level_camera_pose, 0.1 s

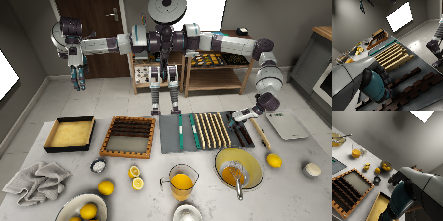R -422 550 802, -1 100 -1, 10 0 -99, 119, tips 21 -14 152, 30 130 154, 6 130 155. L 436 887 768, -4 100 0, 99 4 13, 15, tips 21 -40 153, 30 -76 154, 6 -75 154. Base. Camera 913, 0 70 72, 100 0 0
R395637450499600499510500401119t500500500i500500500m500500500 L609722442496600500599504513015t500500500i500500500m500500500 B500500500

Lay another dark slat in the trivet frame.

hold
